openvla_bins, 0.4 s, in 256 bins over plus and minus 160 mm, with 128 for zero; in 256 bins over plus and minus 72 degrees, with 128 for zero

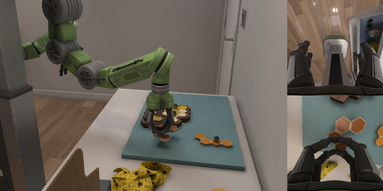R 56 124 1038, 0 93 37, 99 -5 14, 12, tips 18 -13 146, 18 14 146, -18 6 143, -18 -5 143. L -376 -113 1583, 0 93 37, 91 16 -38, 126, tips 18 74 147, 18 -74 147, -18 -74 147, -18 74 147. Base. Camera 579, 0 -93 -37

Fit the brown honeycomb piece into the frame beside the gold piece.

137 106 154 128 72 106 0 128 125 129 128 133 131 128 132 130 128 124 130 128 128 128 128 128 128 255 128 128 128 128 128 128 128 128 128 128 128 128 128 128 128
